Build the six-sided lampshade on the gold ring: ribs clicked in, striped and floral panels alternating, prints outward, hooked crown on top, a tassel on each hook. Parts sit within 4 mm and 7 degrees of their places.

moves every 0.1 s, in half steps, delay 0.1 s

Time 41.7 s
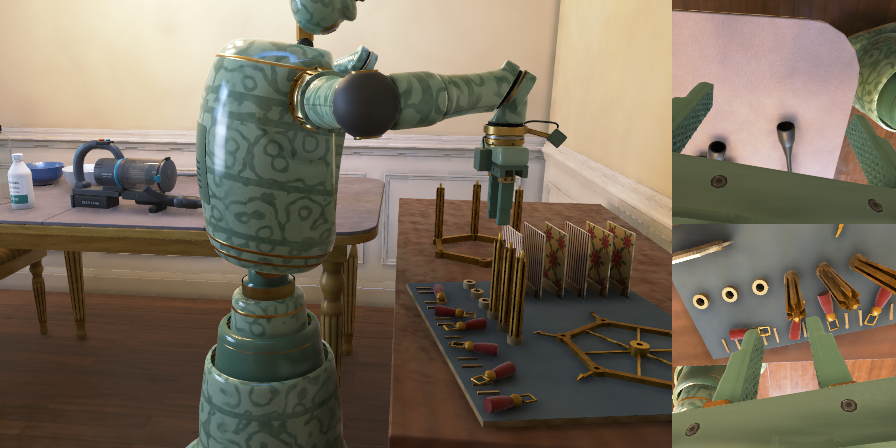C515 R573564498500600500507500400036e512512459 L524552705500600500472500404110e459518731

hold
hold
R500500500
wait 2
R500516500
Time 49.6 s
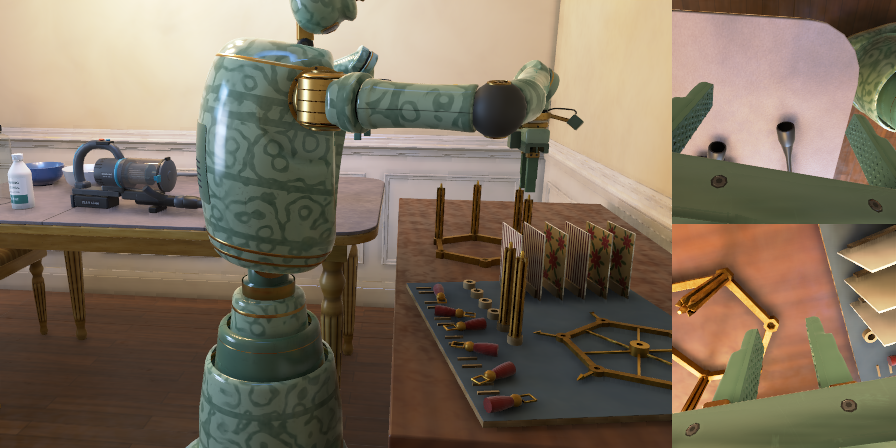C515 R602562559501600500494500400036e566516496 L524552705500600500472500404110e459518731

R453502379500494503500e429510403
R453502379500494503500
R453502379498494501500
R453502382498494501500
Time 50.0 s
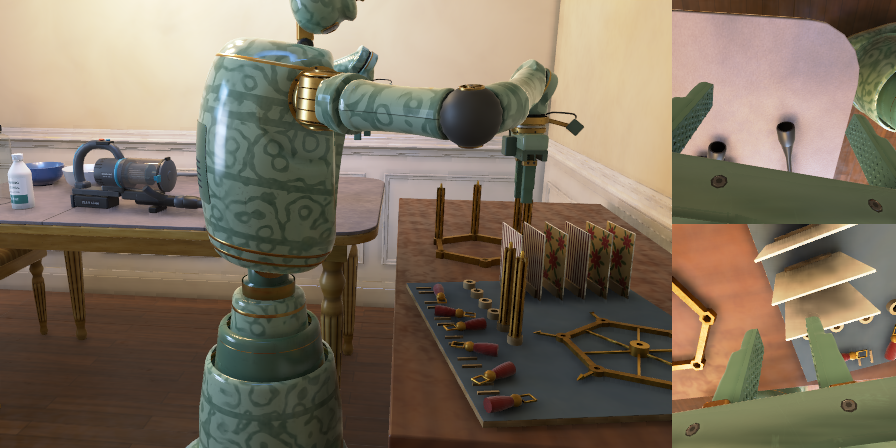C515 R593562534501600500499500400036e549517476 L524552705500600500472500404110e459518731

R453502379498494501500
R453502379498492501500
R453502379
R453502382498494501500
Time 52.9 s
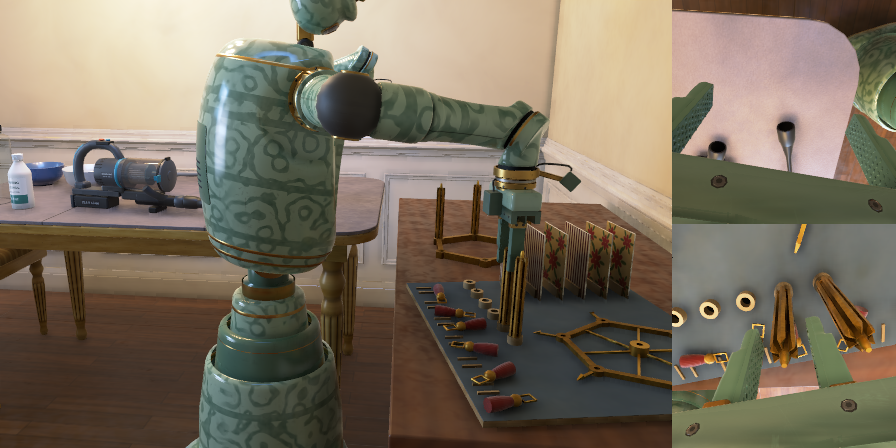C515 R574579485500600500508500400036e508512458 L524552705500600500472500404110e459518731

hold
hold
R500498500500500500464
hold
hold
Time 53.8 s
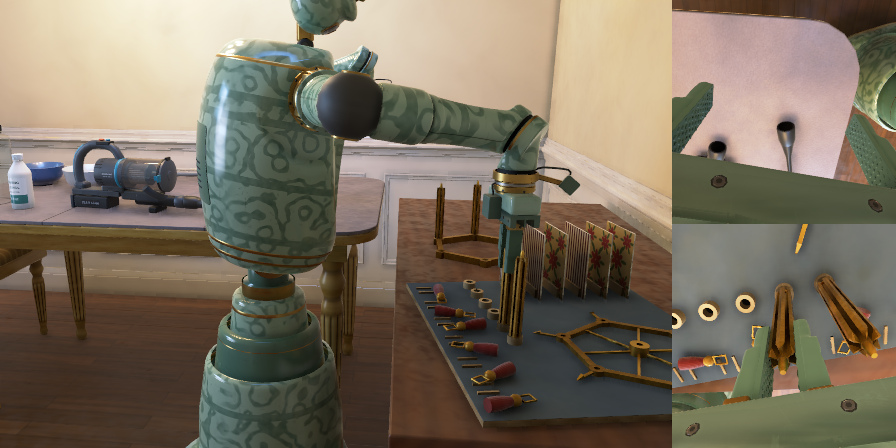C515 R574579486500600500508500400017e508512458 L524552705500600500472500404110e459518731

R494460539500502500500
R493466575500504500500
R494480606500506500500
R491492624501506502500
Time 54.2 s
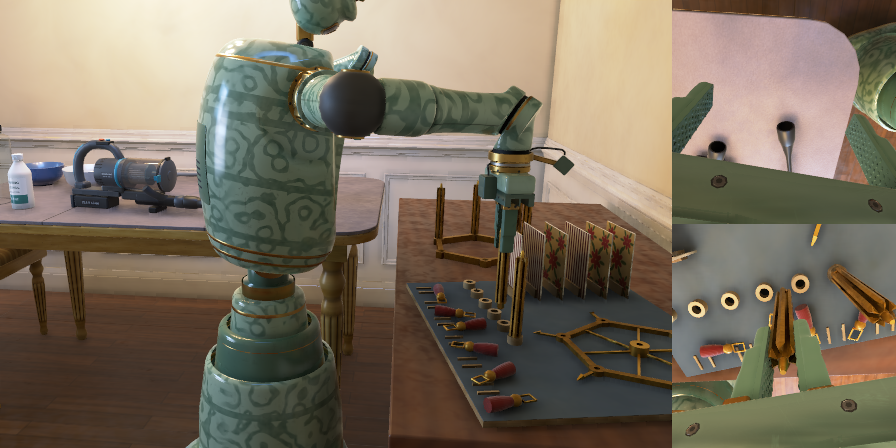C515 R573571497500600500506500400017e513512459 L524552705500600500472500404110e459518731

R490498628501506502500
R488500630502506499500
R489500631502506499500e605522544
R489500631503508500500e610516556
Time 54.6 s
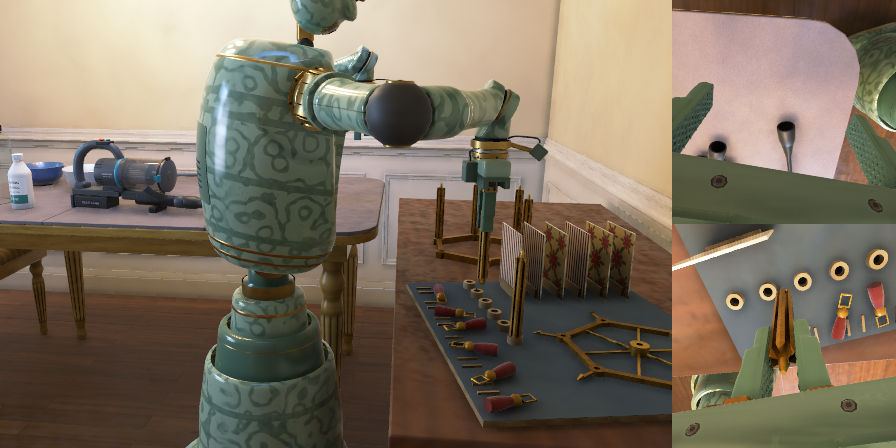C515 R571571524500600499501499400017e533517466 L524552705500600500472500404110e459518731

R491498630501508502500
R491500630501506502500
R491498630502506499500
R488498630502508499500
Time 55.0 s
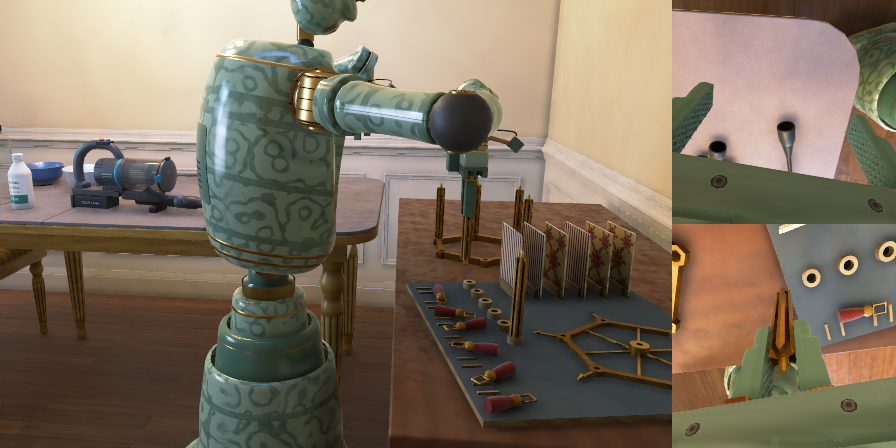C515 R569571552500600499497499400017e558519484 L524552705500600500472501404110e459518731

R488500630503508500500
R491500630503506500500
R493502620503506500500
R493506604502506499500e535504605
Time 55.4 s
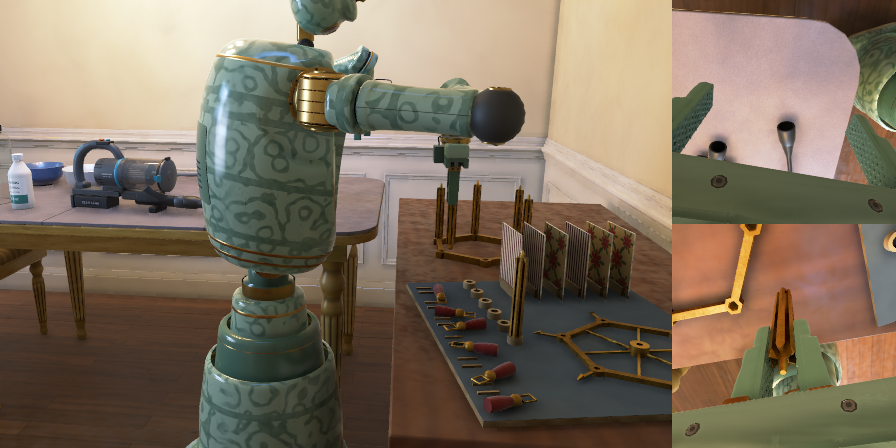C515 R566571580500600499492499400017e573518511 L524552705500600500472501404110e459518731

R494516572
R499522538
R501518513501502502500
R500506503
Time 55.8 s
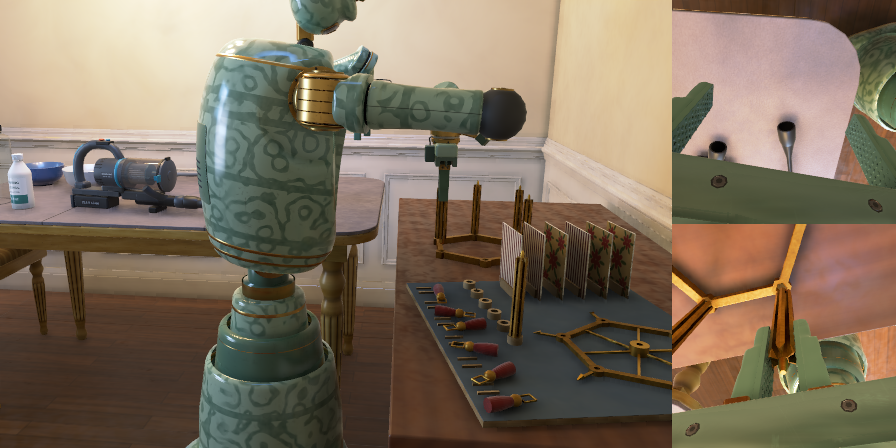C515 R565574593500600500490500401017e575520521 L524552705500600500472500404110e459518731

hold
hold
R502510499502500499500
R502518496
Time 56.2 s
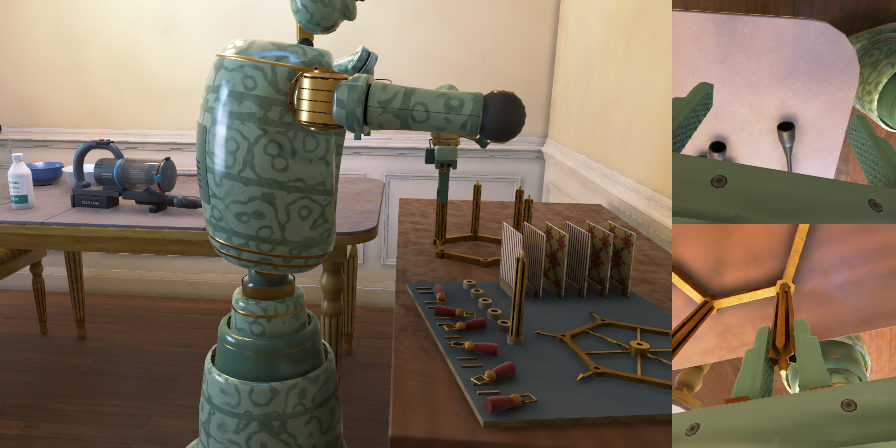C515 R566576593500600500489500401017e575521521 L524552705500600500472500404110e459518731

R500520497
R500518500
R500518500
R500516500
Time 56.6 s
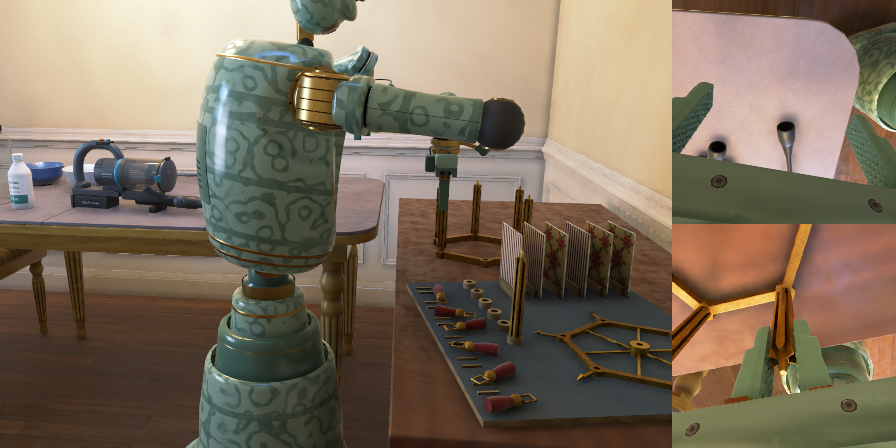C515 R566580593500600500489500401017e575524521 L524552705500600500472500404110e459518731

R499516498
R499516498
R500522500
R500524500
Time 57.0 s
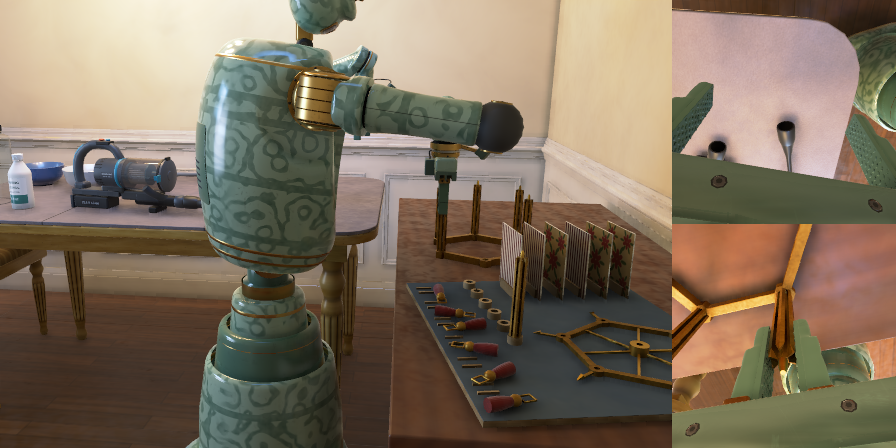C515 R566581593500600500489500401017e575525521 L523552705501600500472500404110e459518731

R500526500
R500524500
R500518500
R500508500
R500502500
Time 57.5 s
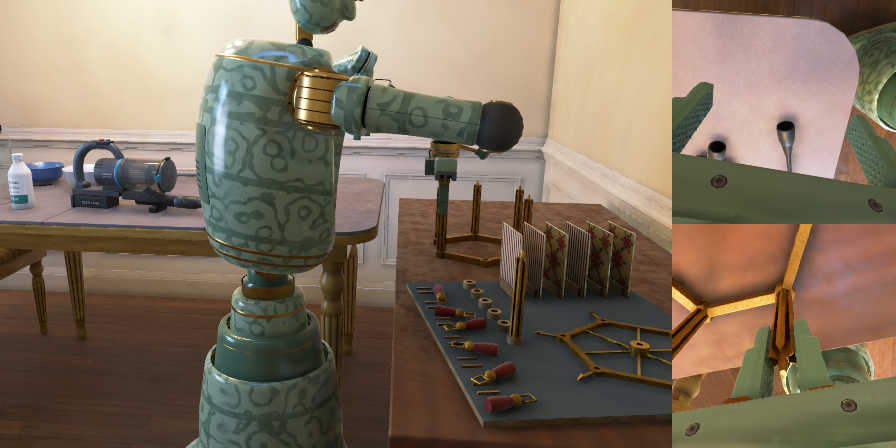C515 R566581593500600500489500401017e575525521 L523552705500600500472500404110e459518731

R500498500
R500496500
hold
hold
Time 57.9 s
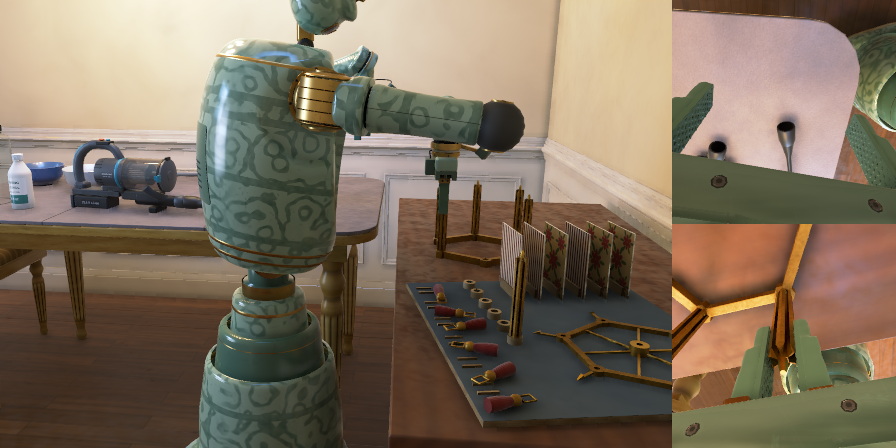C515 R566581593500600500489500401017e575525521 L524552705500600500472500404110e459518731

hold
R500498500501500502519
hold
hold
hold
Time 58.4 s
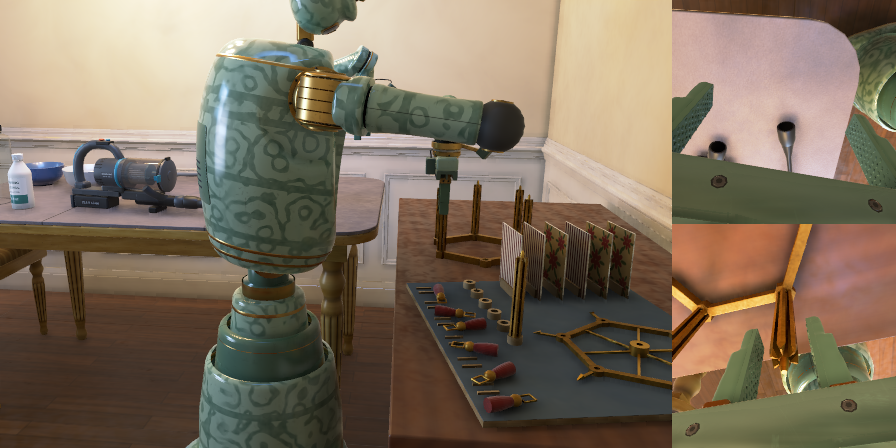C515 R566581593499600501489501401036e575525520 L524552705500600500472500404110e459518731

R497490500
R497472500499500498500e503486503
R500446500
R500420500
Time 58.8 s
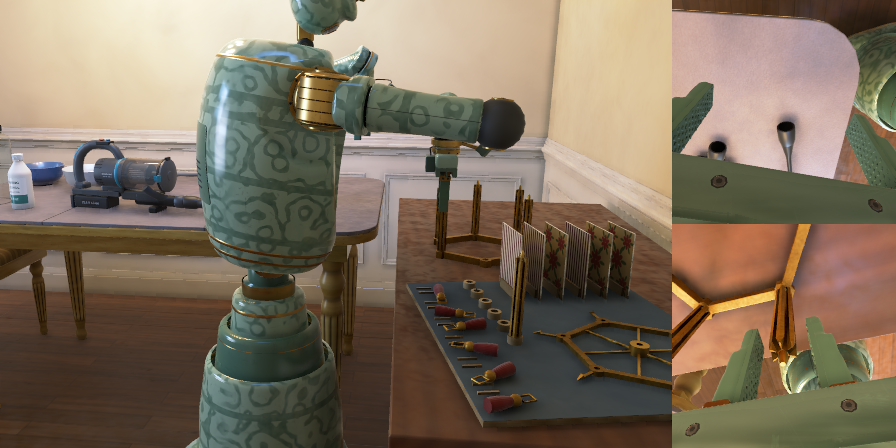C515 R566577593500600500489500401036e575521521 L524552705500600500472500404110e459518731

R502420475
R505444429500498500500
R507470396500494500500e466492394
R508490379500494500500
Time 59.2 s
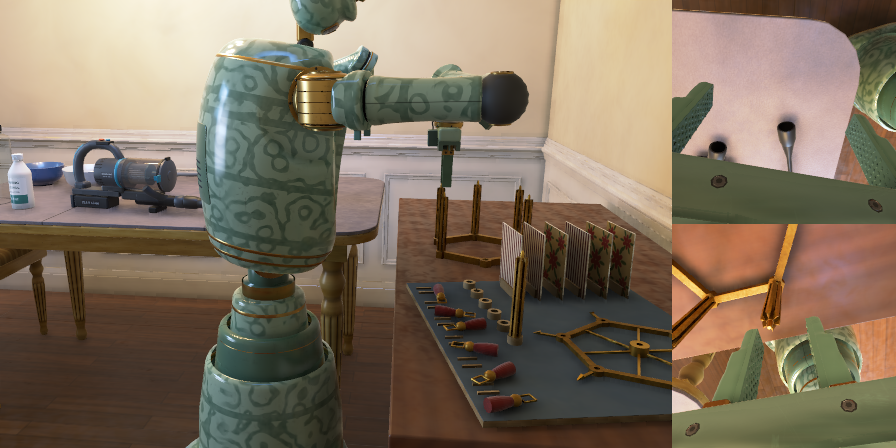C515 R567562583501600501490501400036e572512508 L524552706500600500472500404110e459518731

R507500374498494501500
R509502373498494501500
R509502373498494501500
R509504373
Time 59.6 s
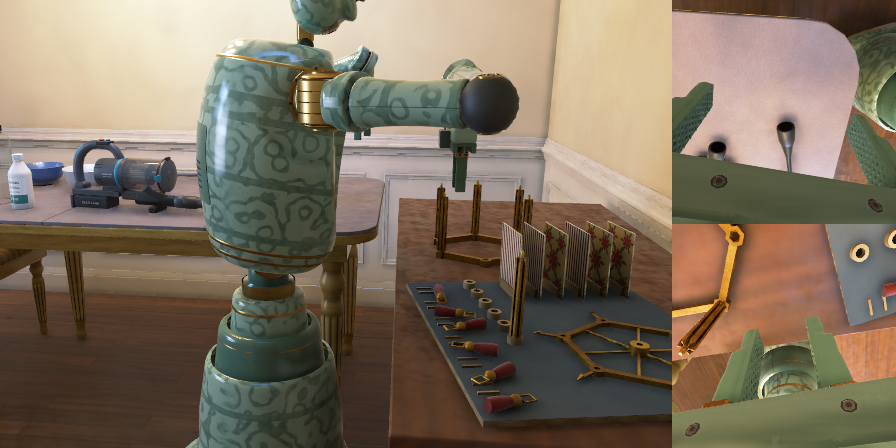C515 R569562557500600501495501400036e555514482 L524552705500600500472500404110e459518731

R509502373497496500500
R508502372497494500500
R508502372497494500500
R509502373497494500500
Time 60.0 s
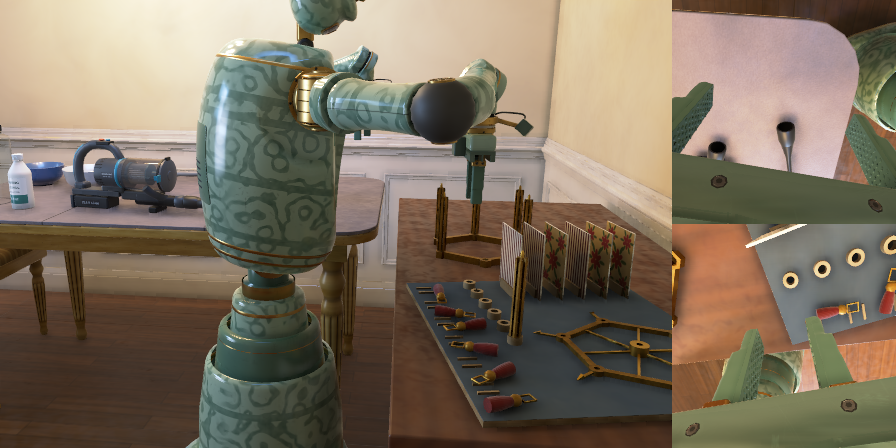C515 R571562530500600501499501400036e532514465 L524552705500600500472500404110e459518731

R509502373498494501500
R509502370498494501500
R509502370497494500500
R508502372497496500500
